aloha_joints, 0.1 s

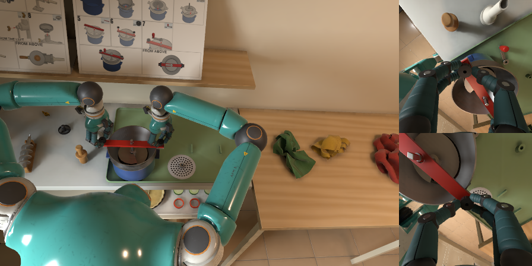R joints 105 44 -74 101 -79 90 -71, 420 -34 173, -1 0 -100, 87 -49 -1, 16, tips 0 -16 145, 12 16 146, -12 17 147. L joints 91 67 -62 122 -79 94 56, 375 170 172, 0 0 -100, 94 -34 0, 17, tips 0 18 145, 12 -15 147, -12 -16 146. Torso joints 475. Base. Camera -162 -180 1033, 61 1 -79, 18 -98 13
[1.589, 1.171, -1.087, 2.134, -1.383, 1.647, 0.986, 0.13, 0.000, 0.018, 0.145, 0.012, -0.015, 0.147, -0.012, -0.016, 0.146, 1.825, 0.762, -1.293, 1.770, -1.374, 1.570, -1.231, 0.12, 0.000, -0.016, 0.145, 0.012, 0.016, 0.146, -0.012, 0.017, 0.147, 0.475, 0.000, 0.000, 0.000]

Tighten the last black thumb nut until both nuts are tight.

[1.562, 1.158, -1.055, 2.134, -1.392, 1.667, 0.503, 0.01, 0.000, 0.011, 0.142, 0.012, -0.010, 0.145, -0.012, -0.010, 0.144, 1.855, 0.766, -1.337, 1.766, -1.350, 1.538, -0.724, 0.01, 0.000, -0.007, 0.142, 0.012, 0.012, 0.145, -0.012, 0.011, 0.144, 0.475, 0.000, 0.000, 0.000]
